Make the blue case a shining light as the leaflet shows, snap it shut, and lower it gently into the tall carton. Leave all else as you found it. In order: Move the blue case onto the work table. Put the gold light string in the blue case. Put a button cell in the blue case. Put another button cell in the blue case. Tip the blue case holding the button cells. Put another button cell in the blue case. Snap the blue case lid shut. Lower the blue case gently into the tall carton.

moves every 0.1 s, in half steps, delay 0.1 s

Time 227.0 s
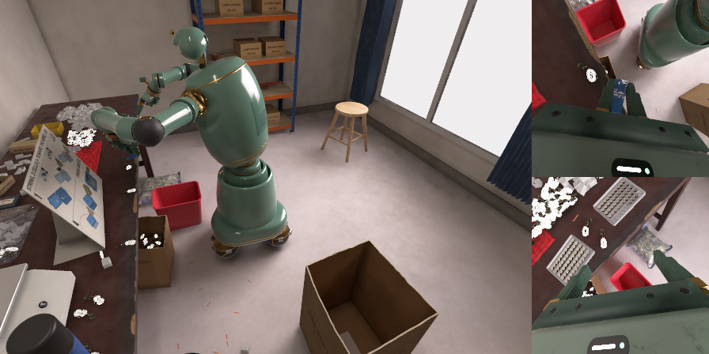C536 R329655628441579516527500596110e385618686 L356658515513592536594500467021e407599450

L472518561500514502500
L473514565500516500500e417542526
L472510569500516500500e417524535
L472508571500520502500e415504542
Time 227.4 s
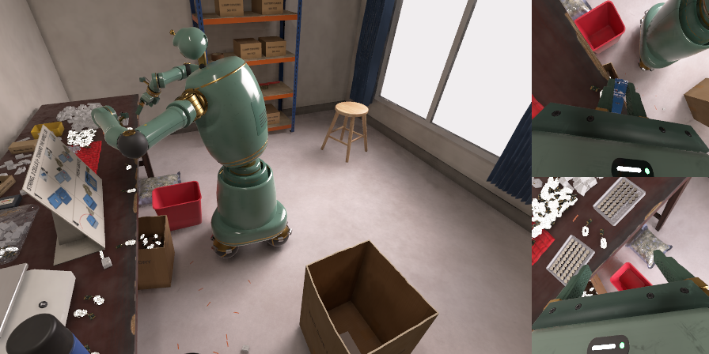C536 R329654628441579517527500596110e385618686 L350662529517593534590499457021e390612454

L473506576500522502500e418492547
L474500578501522502500e420482556
L475494574502522500500e425470561
L476492564500522500500e435464560
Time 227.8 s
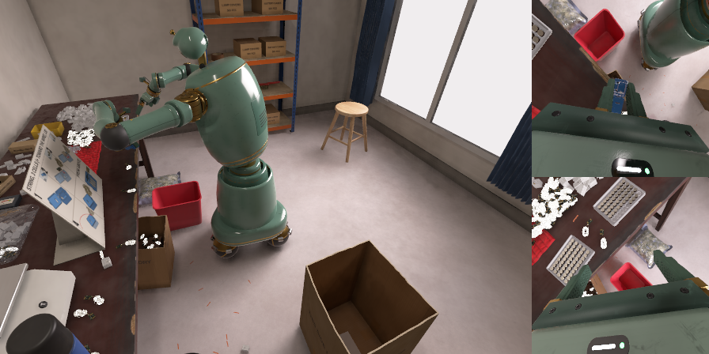C536 R329655628441579517527500596110e385618686 L344663545522593531582500443021e371611465

L476490554500520500500e449464553
L479488542502514500500e464468543
L482488530501510502500e475474535
L487490519500506502500e483482525
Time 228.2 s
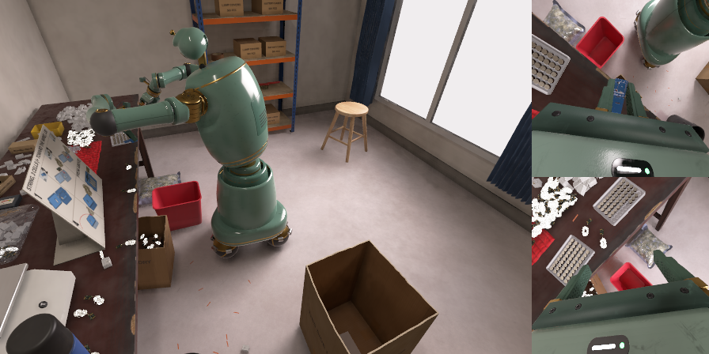C536 R329655628441579517527500596110e384618686 L338661556526593528574500433021e359603477

L494494509500504500500e493490511
hold
hold
hold
hold
